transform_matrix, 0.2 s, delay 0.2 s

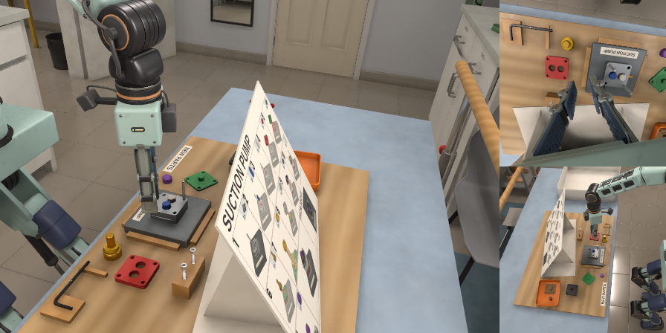R 485 -85 137, 1 1 -100, -38 92 1, 26. Base. Camera 778 -587 569, -20 82 -54, 96 27 6
matrix: -0.925 -0.380 0.006 0.485 -0.380 0.925 0.013 -0.085 -0.011 0.010 -1.000 0.137; gripper: 0.026
base: 0.000 0.000 0.000

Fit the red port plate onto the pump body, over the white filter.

matrix: -0.996 -0.087 0.003 0.487 -0.087 0.996 0.010 -0.137 -0.004 0.009 -1.000 0.107
